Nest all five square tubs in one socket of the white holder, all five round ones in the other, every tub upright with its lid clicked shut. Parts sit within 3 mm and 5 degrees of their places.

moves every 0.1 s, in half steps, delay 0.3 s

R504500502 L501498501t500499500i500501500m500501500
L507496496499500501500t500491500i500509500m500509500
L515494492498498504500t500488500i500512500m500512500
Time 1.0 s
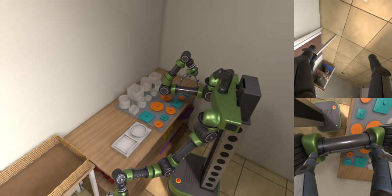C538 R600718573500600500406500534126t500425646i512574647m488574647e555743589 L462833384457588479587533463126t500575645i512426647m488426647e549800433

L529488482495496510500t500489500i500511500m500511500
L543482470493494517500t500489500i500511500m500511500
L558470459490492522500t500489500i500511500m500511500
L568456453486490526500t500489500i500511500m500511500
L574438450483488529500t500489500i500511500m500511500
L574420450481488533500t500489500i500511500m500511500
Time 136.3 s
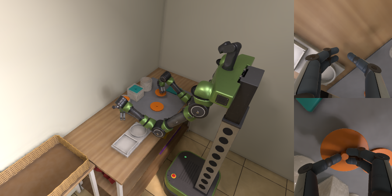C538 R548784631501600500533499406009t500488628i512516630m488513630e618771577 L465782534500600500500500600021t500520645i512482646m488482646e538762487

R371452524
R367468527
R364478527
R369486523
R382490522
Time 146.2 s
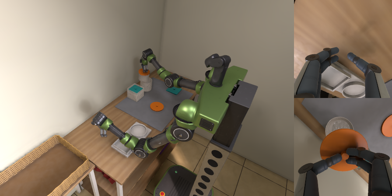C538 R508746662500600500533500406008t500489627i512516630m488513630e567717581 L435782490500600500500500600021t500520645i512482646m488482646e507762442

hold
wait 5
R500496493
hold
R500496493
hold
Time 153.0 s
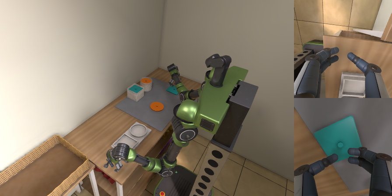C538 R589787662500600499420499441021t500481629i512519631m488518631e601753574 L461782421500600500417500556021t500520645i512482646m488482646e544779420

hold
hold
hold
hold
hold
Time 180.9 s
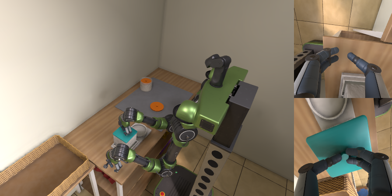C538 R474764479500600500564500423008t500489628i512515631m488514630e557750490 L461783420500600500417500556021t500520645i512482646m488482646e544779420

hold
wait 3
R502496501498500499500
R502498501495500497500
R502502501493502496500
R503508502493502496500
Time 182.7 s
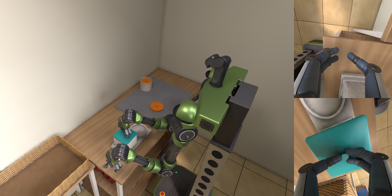C538 R474771479503600496563495423008t500489628i512515631m488514631e558751491 L461783420500600500417500556021t500520645i512482646m488482646e544779420

R503502499t500504498i500495497m500495497
Rt500501499i500498499m500498499
Rt500499500i500501500m500501500
Rt500498500i500502500m500502500
Rt500497500i500504500m500504500
Rt500496500i500504500m500504500
Rt500496501m500503500
Rt500496501i500501500
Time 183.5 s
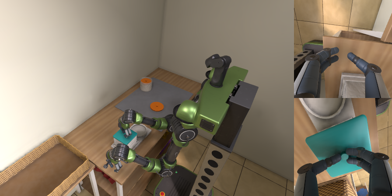C538 R474771479503600496563495423011t500487627i512516631m488516631e558751491 L461783420500600500417500556021t500520645i512482646m488482646e544779420

hold
Rt500497502
R502498501t500497502
hold
R502494501t500497502
R502484501
R503472502
R508458510
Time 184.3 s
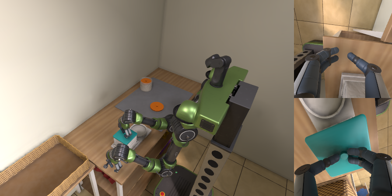C538 R474771479503600496563495423018t500484628i512518631m488518631e558751491 L461783420500600500417500556021t500520645i512482646m488482646e544779420

R517450522
R531458548500502500500
R545472574500504500500
R561490598502506501500t500499500
R570500613502506501500
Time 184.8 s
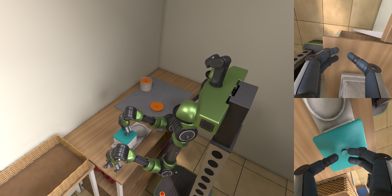C538 R476764482503600496563495422020t500482629i512518631m488518631e557751492 L461783420500600500417500556021t500520645i512482646m488482646e544779420

R575512621503506499500
R575520624503508499500
R575526624503508499500
R575530624503510499500
R575532624503510499500
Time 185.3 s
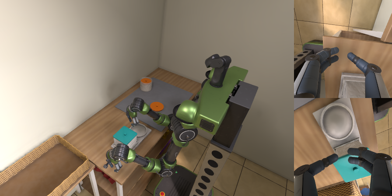C538 R489764505502600496560496420021t500481629i512518631m488518631e566761503 L461783420500600500417500556021t500520645i512482646m488482646e544779420

R575532624502510501500
R575532624502510501500
R575530624503510499500
R575530624503510499500
R575532624503510499500
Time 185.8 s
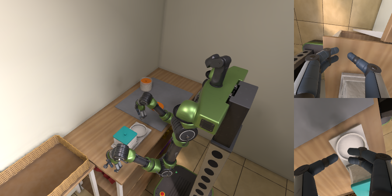C538 R502770528501600497554497416021t500481629i512518631m488518631e576768512 L461783420500600500417500556021t500520645i512482646m488482646e544779420

R575532624502508501500
R575532624502508501500
R577532625503508502500
R577532625504508500500
R575532624504508500500
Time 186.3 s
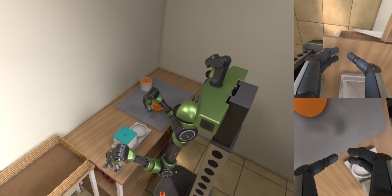C538 R517777554501600498549498413021t500481629i512518631m488518631e589774520 L461783420500600500417500556021t500520645i512482646m488482646e544779419

R575532621502508501500
R570534613502506501500
R563536599502506501500
R547542575
R531542548
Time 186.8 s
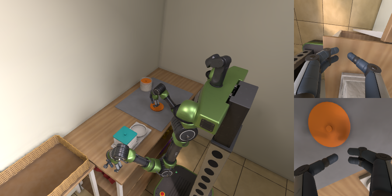C538 R533784579500600499544499410021t500481629i512518631m488518631e599776525 L461783420500600500417500556021t500520645i512482646m488482646e544779419

R517538525
R510528511
R503516502
hold
hold
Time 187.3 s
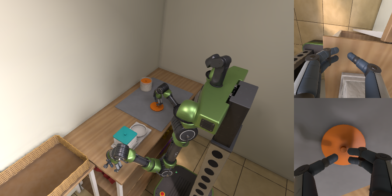C538 R540792592500600499542499409021t500481629i512518631m488518631e605777527 L461783420500600500417500556021t500520645i512482646m488482646e544779419

hold
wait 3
R494494487
R485490471
R468482442500498500500
R452474415500496500500
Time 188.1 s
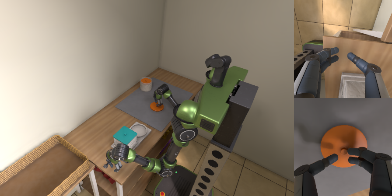C538 R540794592500600500542500409021t500481629i512518631m488518631e605777526 L461783420500600500417500556021t500520645i512482646m488482646e544779419

R440466393500494500500
R433464382500494500500
R431462378500492500500
R431462378500492500500
R431462378499492502500
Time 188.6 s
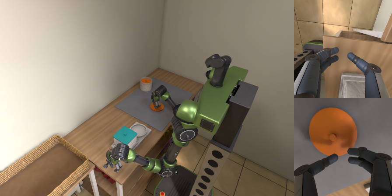C538 R532789578500600500544500410021t500481629i512518631m488518631e602777523 L461783420500600500417500556021t500520645i512482646m488482646e544779420

R429462377499492502500
R430462375497490501500
R430462375498490499500
R432462376498490499500
R432462376500490500500
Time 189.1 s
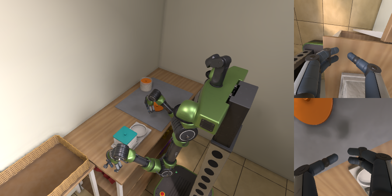C538 R518782555500600501548501413021t500481629i512518631m488518631e595776519 L461783420500600500417500556021t500520645i512482646m488482646e544779420

R431460378499490502500
R432460376499490502500
R431462378497490501500
R432462376497490501500
R431464378500490500500
